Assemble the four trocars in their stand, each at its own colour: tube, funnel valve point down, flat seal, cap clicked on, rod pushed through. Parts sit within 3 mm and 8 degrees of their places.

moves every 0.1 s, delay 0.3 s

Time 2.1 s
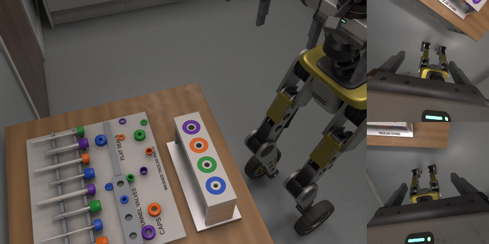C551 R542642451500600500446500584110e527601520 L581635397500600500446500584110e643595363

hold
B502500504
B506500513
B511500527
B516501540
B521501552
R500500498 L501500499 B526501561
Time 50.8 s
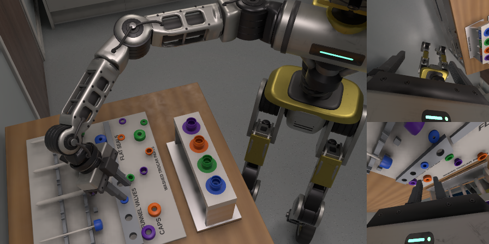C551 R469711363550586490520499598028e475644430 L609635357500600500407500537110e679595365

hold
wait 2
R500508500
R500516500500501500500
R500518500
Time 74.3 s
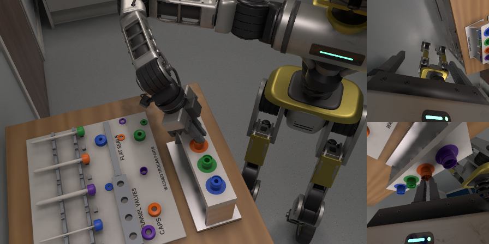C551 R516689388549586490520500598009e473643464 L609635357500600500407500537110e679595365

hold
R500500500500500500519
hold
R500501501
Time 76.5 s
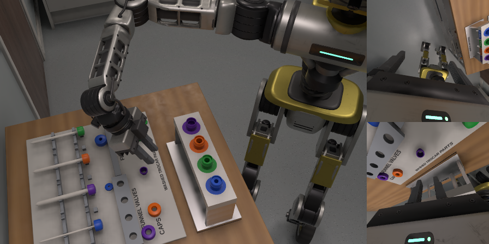C551 R483706385550586490520500598028e472644460 L609635357500600500407500537110e679595365

hold
hold
hold
hold
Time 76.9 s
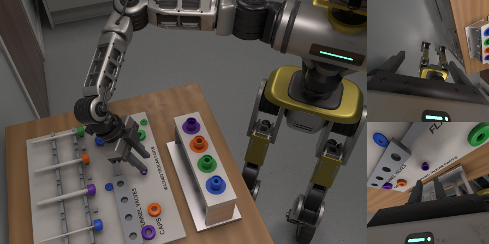C551 R479712385549586490521500598028e472645458 L609635357500600500407500537110e679595365

hold
R500508500
R500516500
R500519500
R500516500
R500512500
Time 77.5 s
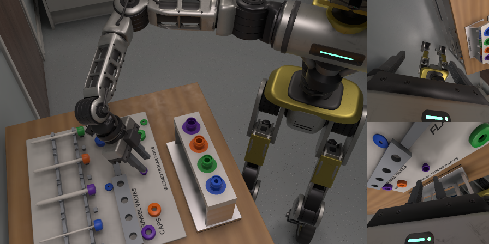C551 R479715385549587489521500598028e472645457 L609635357500600500407500537110e679595365

R500508500
R500504500
hold
hold
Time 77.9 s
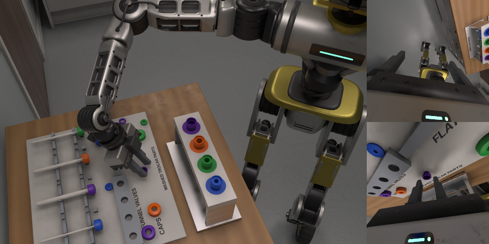C551 R479721385549587489521500598028e472647455 L609635357500600500407500537110e679595365

R500500500500499500497
R500500500500499500496
R500500500500500500497
hold
R500500500500500500497
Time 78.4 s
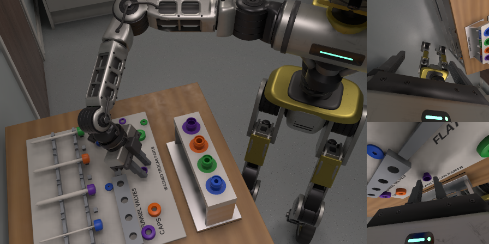C551 R479721385549587490520500598025e472647455 L609635357500600500407500537110e679595365

hold
R500500500500500500497
hold
R500500500500500500497
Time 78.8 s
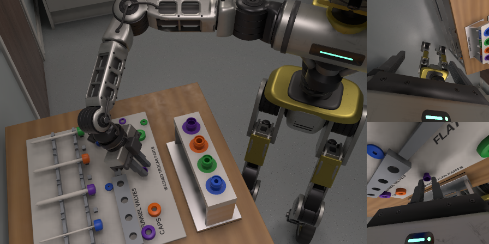C551 R479721385549587490520500598019e472647455 L609635357500600500407500537110e679595365

hold
R500500500500500500497
hold
R500500500500500500497
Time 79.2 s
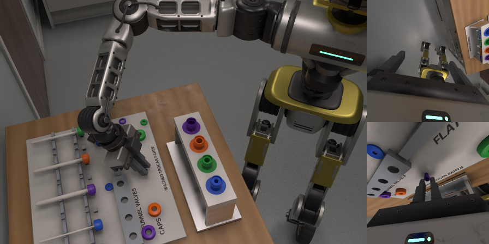C551 R479721385549587490520500598014e472647455 L609635357500600500407500537110e679595365

hold
hold
hold
R500491500
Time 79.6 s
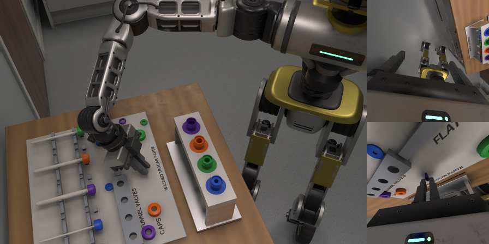C551 R479721385549587490520500598009e472647455 L609635357500600500407500537110e679595365

R502481502
R508470507
R515463512
R520460516
R523461519
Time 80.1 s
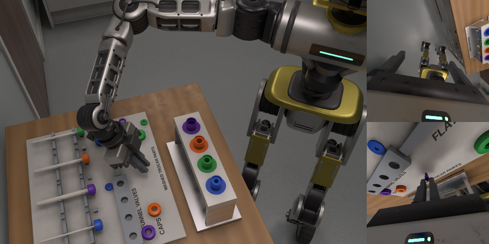C551 R480717385549587490520500598009e472646457 L609635357500600500407500537110e679595365

R525462520
R525462520
R526464521
R526468521
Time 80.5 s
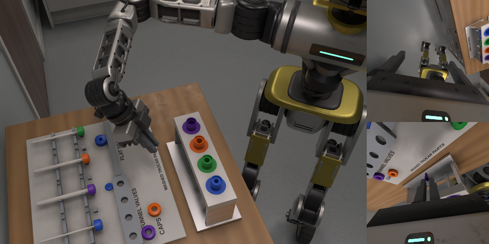C551 R488701392549587489520501598009e474646468 L609635357500600500407500537110e679595365

R522477517
R516487513
R509495507
R503499502
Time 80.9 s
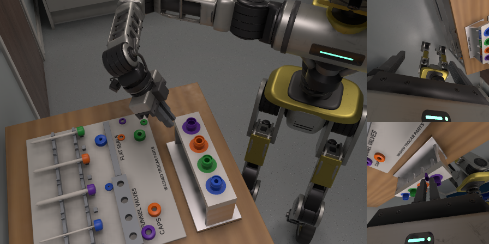C551 R498686401548587489521501598009e477647478 L609635357500600500407500537110e679595365

hold
hold
hold
hold
